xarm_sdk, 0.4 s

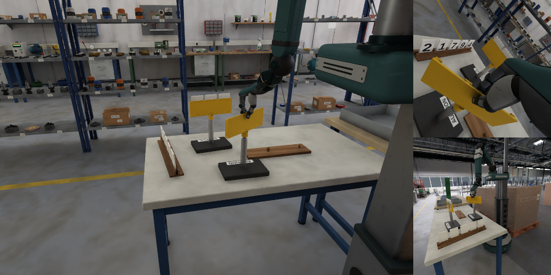R 446 290 255, 7 4 -100, 81 58 8, 0, tips 15 38 124, 21 52 125, 4 54 125. Base. Camera -465 477 552, 92 -3 -39, -4 -100 -1
arm.set_servo_cartesian([446.3, 290.0, 255.2, 175.4, 0.4, 125.5])
arm.set_gripper_position(0)
arm.move_thumb(15.2, 38.2, 123.6)
arm.move_index(21.3, 51.6, 125.4)
arm.move_middle(4.3, 53.7, 124.8)
base.move(0.0, 0.0, 0.0)

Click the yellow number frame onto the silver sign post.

arm.set_servo_cartesian([446.5, 290.4, 246.2, 175.4, 0.4, 125.5])
arm.move_thumb(18.0, 54.2, 117.6)
arm.move_index(20.0, 40.2, 120.3)
arm.move_middle(4.8, 49.3, 122.3)
